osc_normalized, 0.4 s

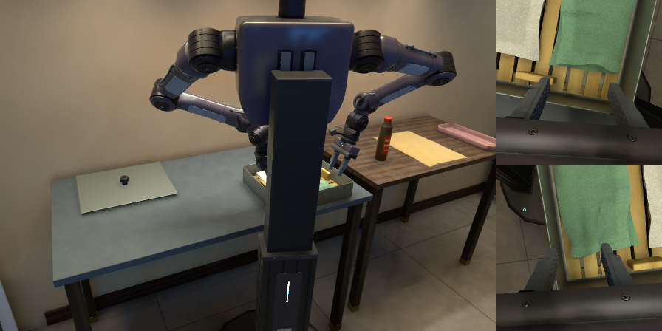R 305 -276 945, -10 33 -94, 96 29 0, 50. L 255 -21 940, 17 -32 -93, -90 -44 -2, 69. Base. Camera -1000 218 1630, 89 -10 -45, -10 -99 2

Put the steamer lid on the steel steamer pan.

[0.055, -0.100, 0.055, -0.010, -0.004, -0.130, -1.00, 0.158, 0.552, -0.002, -0.052, -0.053, 0.241, -0.27, 0.000, 0.000, 0.000]
